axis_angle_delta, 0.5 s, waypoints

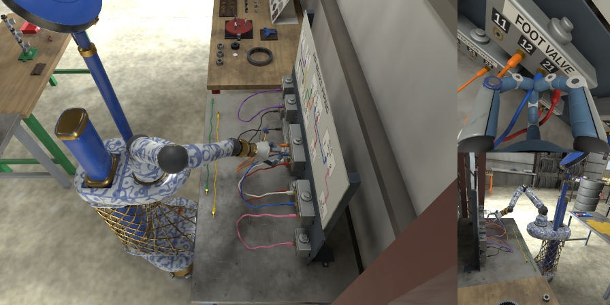R 655 49 210, 88 19 -44, 25 -96 9, 4, tips 0 -9 133, 8 4 129, -11 5 133. Base. Camera 475 -745 1305, -4 59 -81, 100 3 -3

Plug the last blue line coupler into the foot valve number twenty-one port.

position: 0.2 -0.2 -0.1; rotation: 0.59 0.28 -0.75 0.2; gripper: 2.8; thumb: 0.0 -1.3 -0.1; index: 1.0 0.6 0.3; middle: -0.8 0.6 0.0
base: 0.0 0.0 0.0
